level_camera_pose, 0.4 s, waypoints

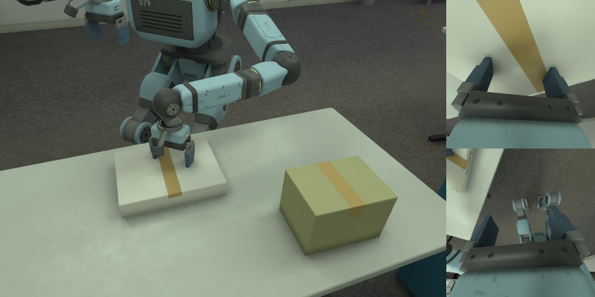R -334 330 971, 0 100 0, -90 0 43, 94. L -139 593 736, 0 100 -1, -94 0 35, 94. Camera 655, 0 61 79, 100 -1 0
R417582493500600500410500543094 L465648434500600499406500535094

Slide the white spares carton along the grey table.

L471650449500600500407500536094
